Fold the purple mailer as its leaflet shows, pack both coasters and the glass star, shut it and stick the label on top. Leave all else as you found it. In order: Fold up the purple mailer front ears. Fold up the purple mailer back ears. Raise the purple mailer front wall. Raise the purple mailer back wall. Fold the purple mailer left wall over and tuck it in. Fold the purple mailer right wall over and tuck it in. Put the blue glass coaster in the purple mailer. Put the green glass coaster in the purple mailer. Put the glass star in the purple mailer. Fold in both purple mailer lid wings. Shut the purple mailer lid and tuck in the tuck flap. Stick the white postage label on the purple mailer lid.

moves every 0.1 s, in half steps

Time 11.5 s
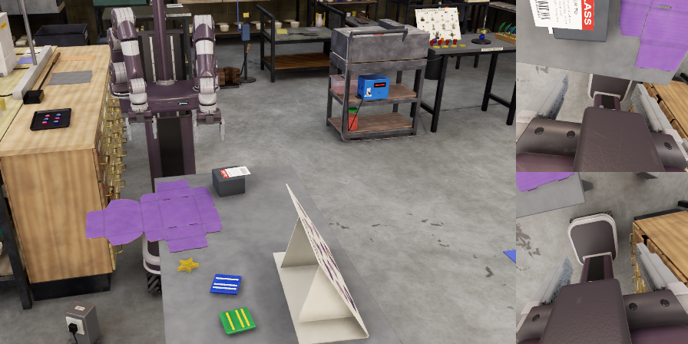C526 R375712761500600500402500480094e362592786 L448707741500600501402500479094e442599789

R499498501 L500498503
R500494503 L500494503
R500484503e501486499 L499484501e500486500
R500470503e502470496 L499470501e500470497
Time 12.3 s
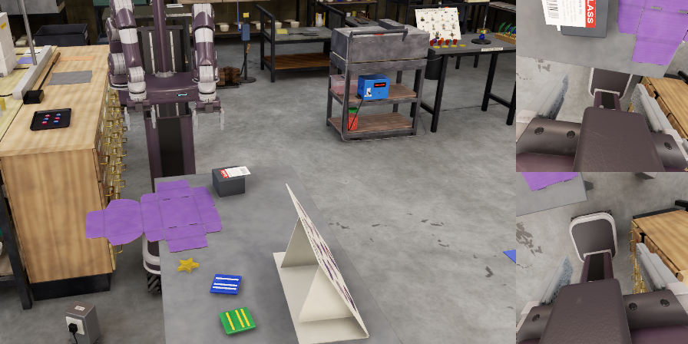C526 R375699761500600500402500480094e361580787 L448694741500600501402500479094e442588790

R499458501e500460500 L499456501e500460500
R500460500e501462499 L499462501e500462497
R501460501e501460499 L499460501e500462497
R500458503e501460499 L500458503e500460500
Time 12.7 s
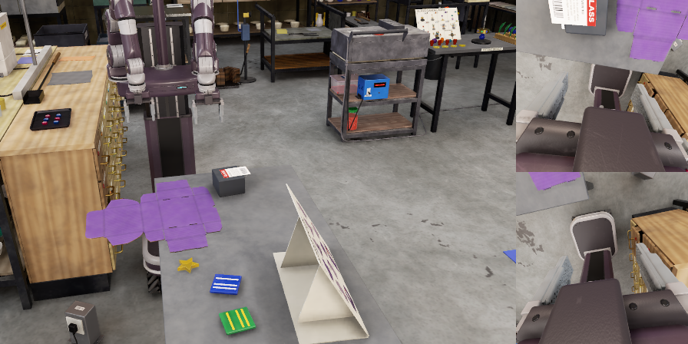C526 R375690761500600500402500480094e361571787 L448685741500600501402500479094e442580789

R497458503e500460500 L500458503e500460500
R499460501e499460499 L500458503e501460499
R500464503e503464494 L499464501e502462496
R500474503e506470489 L499474501e500470492
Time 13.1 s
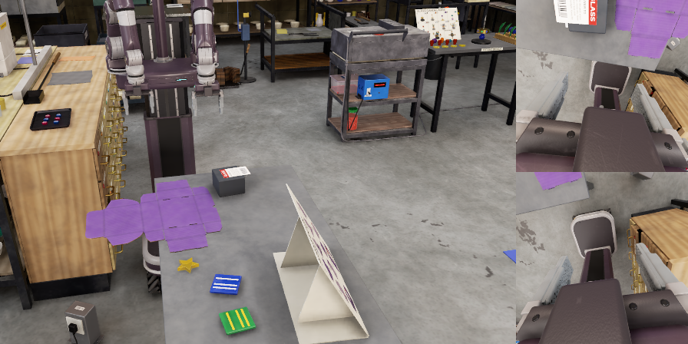C526 R375682761500600500402500480094e361563787 L448677741500600501402500479094e442571789

hold
hold
hold
hold
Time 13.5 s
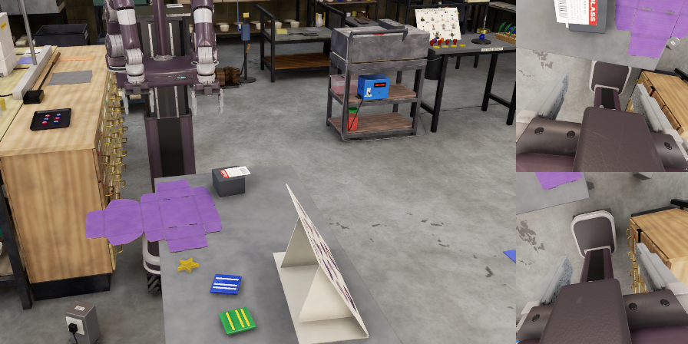C526 R375682761500600500402500480094e362561786 L448677741500600501402500479094e442569789

hold
hold
B500503499
B499508497
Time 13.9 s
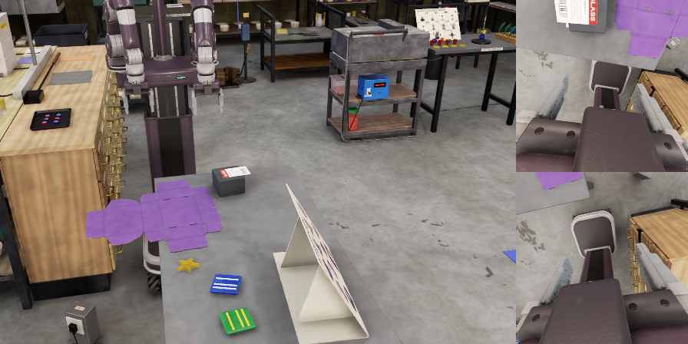C526 R375682761500600500402500480094e362561786 L448676741500600501402500480094e443569789

B499514496
R504496504 B499519494
B498525492
B498530490
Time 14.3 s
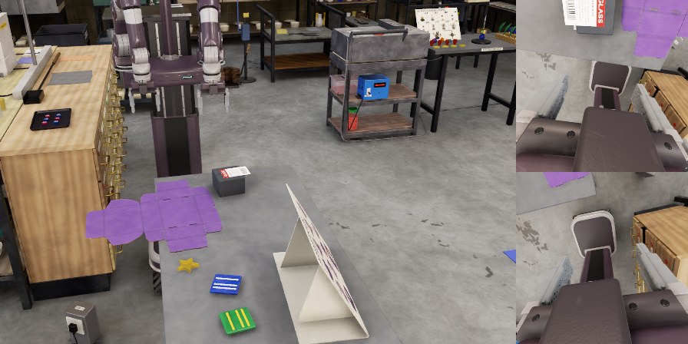C526 R382682764500600500402500482094e369561789 L455676743500600501402500482094e449569790

B498535489
B497540487
B497545485
B497549484
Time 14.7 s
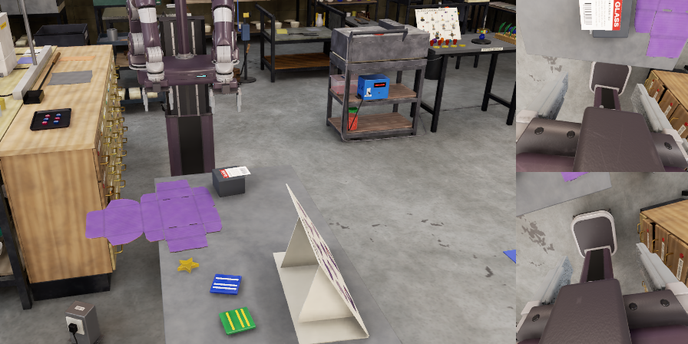C526 R396682769500600500401500486094e383561794 L468676745500600501401500486094e464569792

B497553483
B497557482
B497560480
B496563479
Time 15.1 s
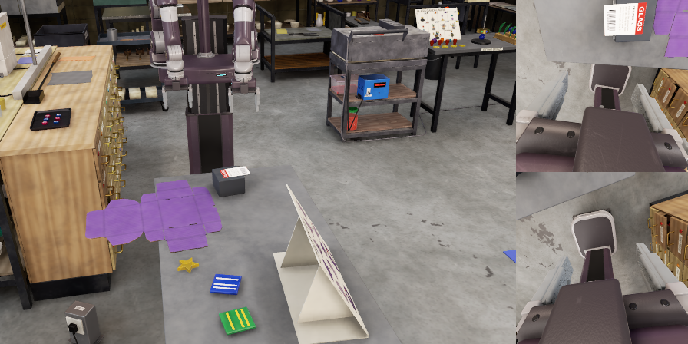C526 R416682775500600500400500492094e404561800 L486676746500600501400500491094e484569794

B496566479
B496569478
B496571477
B496572476
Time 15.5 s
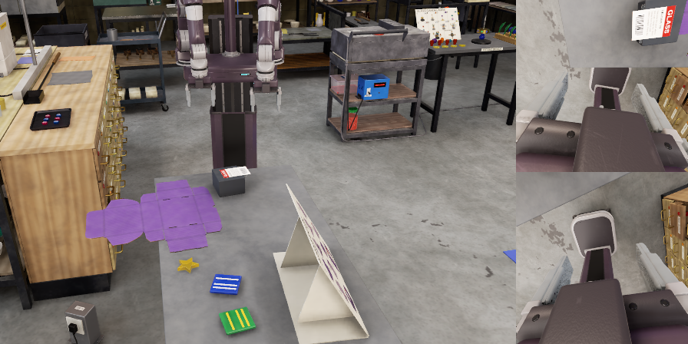C526 R441682780500600500400500498094e430561807 L509676747500600501400500498094e509569795

B496573476
B496573476
B496573476
B496573476
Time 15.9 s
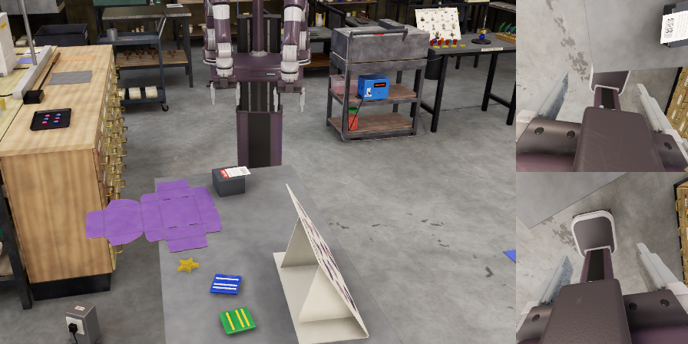C526 R467682784500600500400500506094e458561811 L533676746500600501400500506094e536569793

B496573477
B496571477
B496570477
B496568478
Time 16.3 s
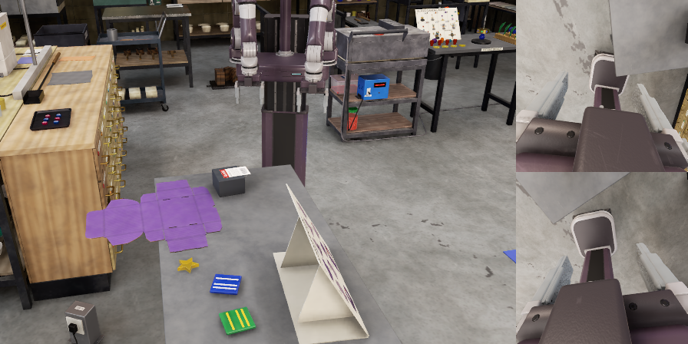C526 R493682786500600500401500513094e485561814 L556676744500600501401500513094e563569790

B496565479
B497562480
B497559481
B496556482
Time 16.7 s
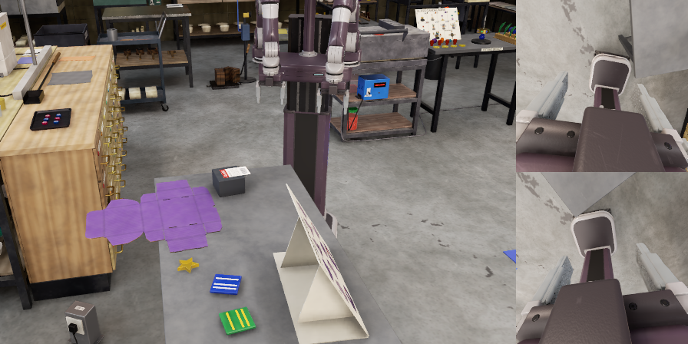C526 R513682786500600500402500518094e510561814 L573676741500600501402500518094e586569786

B496552483
B497548484
B498543486
B498538488
